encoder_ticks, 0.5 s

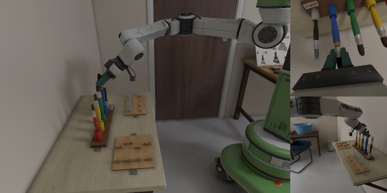R joints 66 95 -99 75 -122 45 -127, 988 -337 195, 70 -34 -63, 44 90 0, 22. Torso joints 388. Camera 1158 489 526, -39 -80 -46, -89 46 -4
2795,3127,924,2901,663,2555,603,22,388

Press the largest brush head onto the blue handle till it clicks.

2789,3107,911,2890,647,2543,611,0,388
